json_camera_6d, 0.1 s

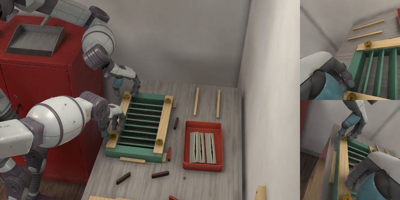R -150 126 1579, 1 79 62, 52 -53 67, 43, tips 21 26 153, 34 89 155, 9 90 155. L -104 -27 1786, 1 78 62, -87 32 -38, 43, tips 21 -26 153, 34 -89 154, 9 -89 155. Base. Camera 1167, -1 -78 -63
{"right": {"position": [-0.150, 0.126, 1.579], "rotation": [-0.851, -0.314, 0.421, 0.525, -0.531, 0.666], "gripper": 0.043, "thumb": [0.021, 0.026, 0.153], "index": [0.034, 0.089, 0.155], "middle": [0.009, 0.090, 0.155]}, "left": {"position": [-0.104, -0.027, 1.786], "rotation": [0.497, 0.539, -0.680, -0.868, 0.316, -0.383], "gripper": 0.043, "thumb": [0.021, -0.026, 0.153], "index": [0.034, -0.089, 0.154], "middle": [0.009, -0.089, 0.155]}, "base": [0.000, 0.000, 0.000]}

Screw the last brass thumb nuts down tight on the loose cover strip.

{"right": {"position": [-0.149, 0.126, 1.580], "rotation": [-0.958, -0.173, 0.228, 0.286, -0.600, 0.747], "gripper": 0.042, "thumb": [0.021, 0.027, 0.154], "index": [0.033, 0.090, 0.154], "middle": [0.009, 0.090, 0.155]}, "left": {"position": [-0.104, -0.027, 1.786], "rotation": [0.497, 0.541, -0.678, -0.868, 0.318, -0.382], "gripper": 0.043, "thumb": [0.021, -0.026, 0.153], "index": [0.034, -0.089, 0.154], "middle": [0.009, -0.089, 0.155]}, "base": [0.000, 0.000, 0.000]}
